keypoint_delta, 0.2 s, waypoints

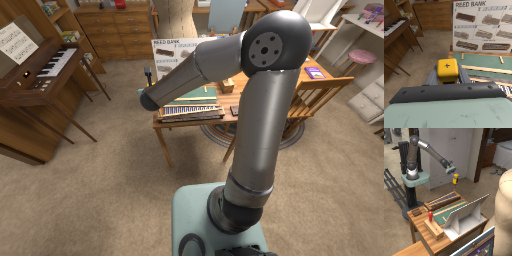R -190 440 533, -24 49 84, 96 0 28, 42. Camera 1447, 0 82 57, 100 0 0

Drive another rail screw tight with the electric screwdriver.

R499505501519502505486502494
